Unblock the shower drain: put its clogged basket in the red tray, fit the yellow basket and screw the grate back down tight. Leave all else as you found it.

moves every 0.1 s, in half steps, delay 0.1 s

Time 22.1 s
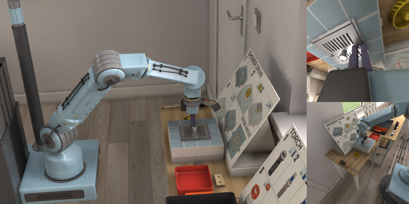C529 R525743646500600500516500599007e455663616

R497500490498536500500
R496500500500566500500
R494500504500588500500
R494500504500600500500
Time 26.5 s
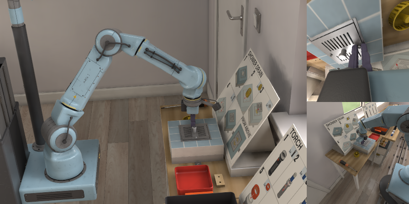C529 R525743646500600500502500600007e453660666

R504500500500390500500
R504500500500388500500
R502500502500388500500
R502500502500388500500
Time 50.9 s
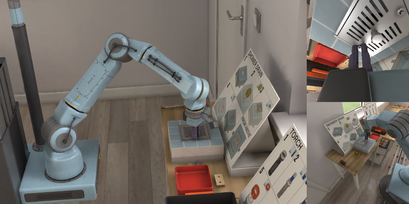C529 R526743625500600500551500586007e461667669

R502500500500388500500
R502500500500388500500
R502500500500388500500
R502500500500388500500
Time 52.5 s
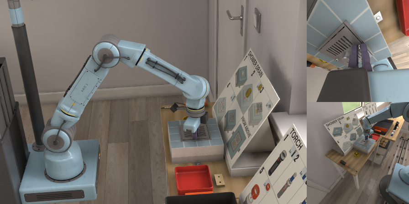C529 R526743627500600500472500404007e453658639

R496500498500394498500
R496500496500394498500
R496500496498392500500
R496500496498394500500
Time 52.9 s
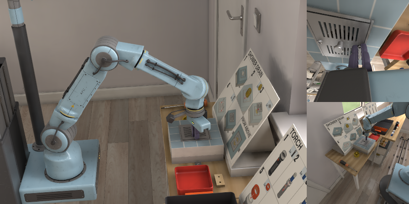C529 R526743627500600500552500414007e452657633

R496500494500394500500
R498500494500394500500
R498500494500394500500
R498500494500394500500
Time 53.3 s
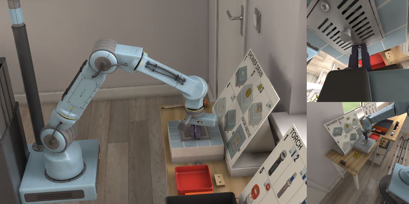C529 R525743626500600500598500479007e451658627

R498500494500394500500
R500500494500392500500
R500500494500400500500e500508464
R500500494500412500500
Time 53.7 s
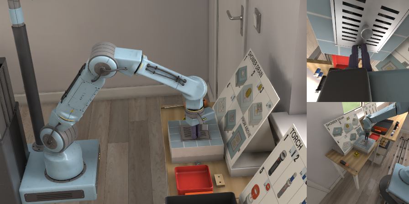C529 R525743625500600500582500557007e451659622

R500500496500436500500
R498500496500468502500
hold
hold
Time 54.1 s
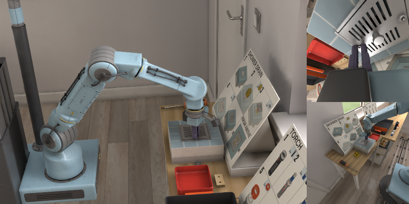C529 R526743625500600500546500589007e451660617

R496500494500502500511
R495500490500508500500
R494500494500536502500
R496502504500566502500
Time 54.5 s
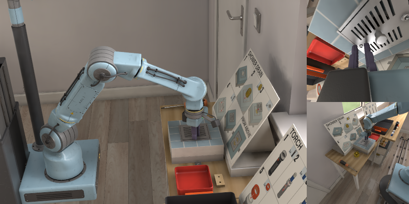C529 R525743624501600500547500588018e450660616

R496500506500588500500
R496500506500600500500
R496500508500606500500
R498500508500606500500
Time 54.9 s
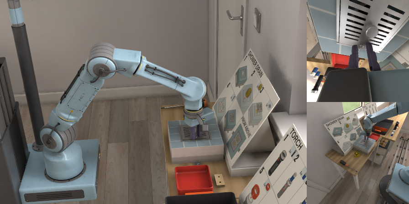C529 R524743625500600500590500544018e450658621

R500498506500608500500
R502500508500606500500
R504500508500606500500
R504500506500604500500
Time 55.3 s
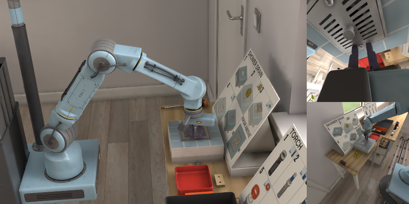C529 R524743626500600500593500464018e450657628

R506500504500606500500
R506500504500606500500
R508500504500606502500
R508500502500604502500
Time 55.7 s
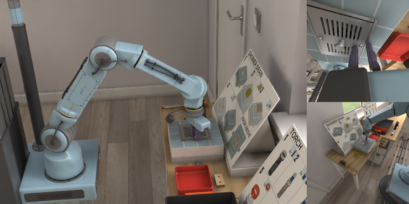C529 R525743627501600500538500407018e451657634

R508502500500608500500
R506500498500610500500
R506500496500612500500
R506500494500612500500
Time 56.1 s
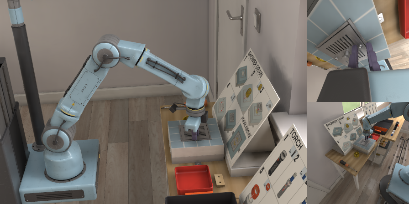C529 R527743627500600500458500409018e453657639

R506500494500614500500
R504500494502612502500
R500500494502610502500
R500500492500614500500
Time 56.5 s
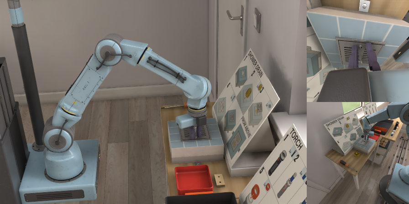C529 R528743626500600500404500472018e456659645

R498500494500614500500
R496502494500612500500
R496502494500612500500
R496500494500610500500
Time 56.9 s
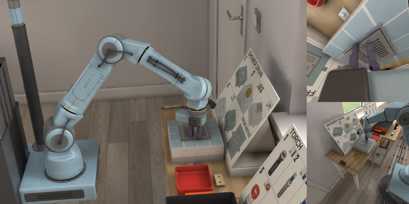C529 R527743625500600500417500555018e457660652

R494500496500610500500
R492500498500612500500
R492500500500610500500
R492500502500612500500e506514534
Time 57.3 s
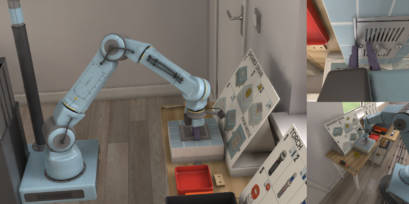C529 R526743624500600500487500599018e459663660

R494502504500604500500e506516534
R494502502500592500500e512524543
R496500504500566500500e516528545
R498500502500532500500
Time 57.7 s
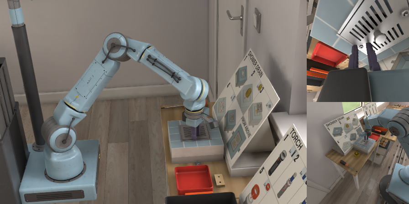C529 R525743624500600500561500579018e460667668

hold
hold
hold
R504500504500500500482e506506508
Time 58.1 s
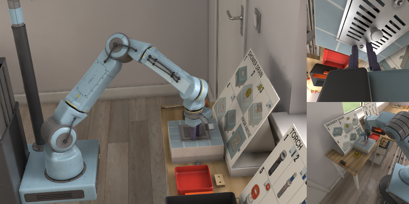C529 R525743624500600500571500570018e462669672

R506500506500494500500e509512514
R506500504500466500500e504504502
R502500500500434500500
R502500500500410500500
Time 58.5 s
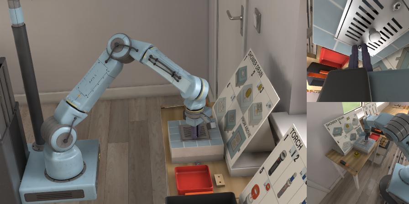C529 R525743625500600500563500578008e463670673

R502500498500396500500
R502500500500390500500
R502500500500386500500
R502500500500386502500
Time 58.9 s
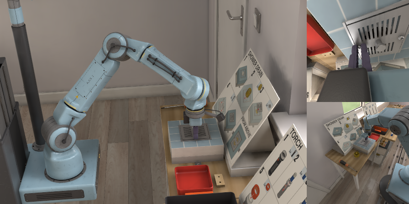C529 R526743625501600499493501600007e459665664

R502500502500388502500
R502500502500388500500
R500500502500388500500
R500500502500388502500
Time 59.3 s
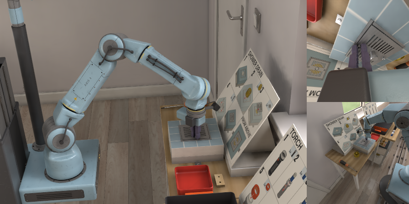C529 R527743625501600500420501560007e457661655

R500500502500390502500
R498500502500390500500
R498500502500388500500
R496500502500388500500
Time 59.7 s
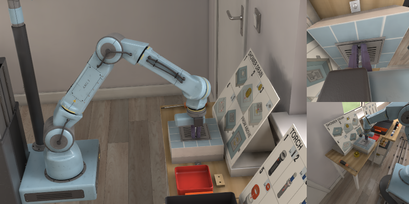C529 R527743626500600500402500479007e455659648

R496500502500390500500
R496500500498390500500
R494500500498388500500
R494500498500388500500
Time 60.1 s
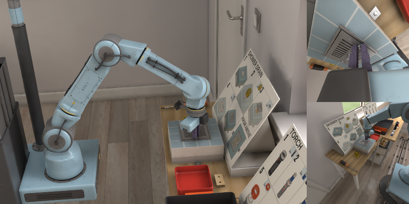C529 R527743627500600500452500412007e454658642

R494500498500390500500
R494500498500392500500
R494500496500392500500
R496500496500396500500
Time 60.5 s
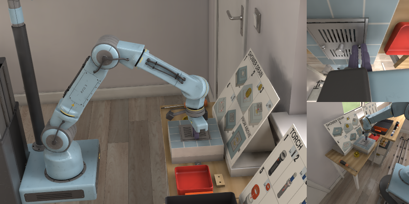C529 R526743627500600500535500406007e452657635

R496500494500394500500
R496500494500392500500
R498500494500396498500
R498500494500394498500
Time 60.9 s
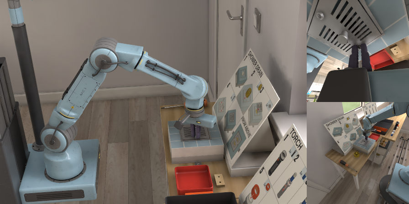C529 R525743626500600500592500461007e452657630

R498500494500394500500
R500500494500394500500
R500500494500396500500
R500500494500400500500
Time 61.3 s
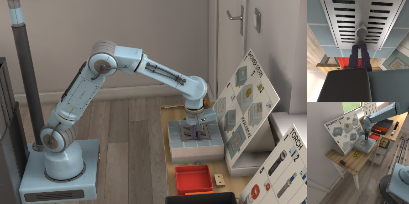C529 R525743626500600500592500540007e451658624

R500500494500412500500
R500500496500436500500
R500500496500472500500
hold
